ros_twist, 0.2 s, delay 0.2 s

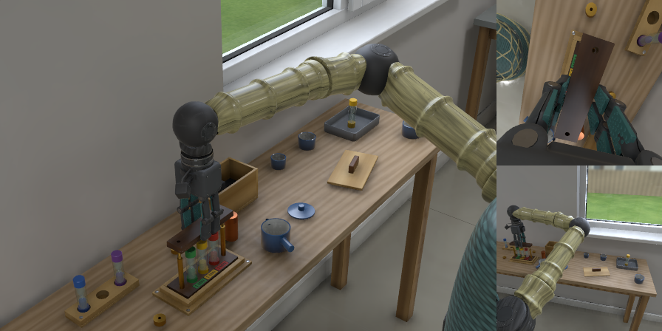R 713 50 150, 0 0 -100, 99 -10 0, 40. Camera 11 980 1001, 45 -72 -52, -85 -53 -1

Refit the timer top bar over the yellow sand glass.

twist: {linear: {x: 0.001, y: -0.001, z: -0.024}, angular: {x: 0.00, y: 0.00, z: 0.00}}
gripper: {position: 0.033}
